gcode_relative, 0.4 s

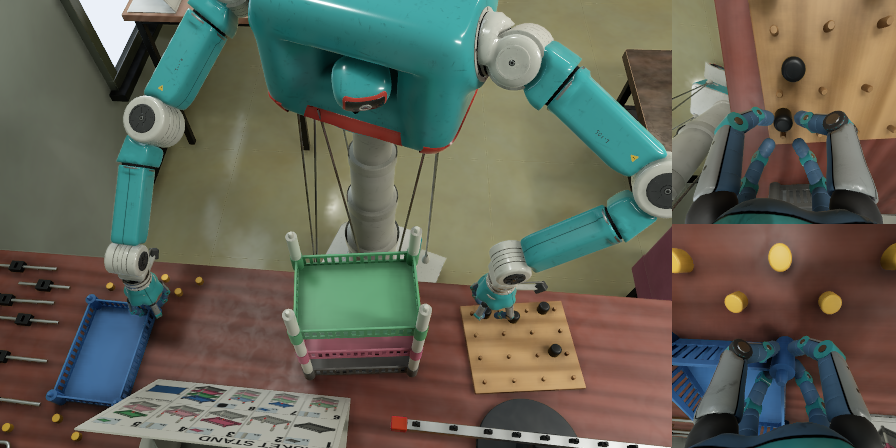R 553 -342 29, 11 -4 -99, 45 89 2, 18, tips 0 -15 122, 15 0 121, 0 16 122, -16 0 122. L 246 389 55, 1 0 -100, 37 93 0, 35, tips 0 24 123, 24 0 123, 0 -24 123, -23 0 123. Base. Camera 788 326 1168, -46 -27 -85, -42 91 -6

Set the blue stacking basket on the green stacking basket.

T1 G91 G1 X1.0 Y-0.2 Z1.3 A-0.9 B-2.3 C0.0 S2.5
T2 G91 G1 X0.0 Y0.0 Z0.0 A0.0 B0.0 C0.0 S34.7
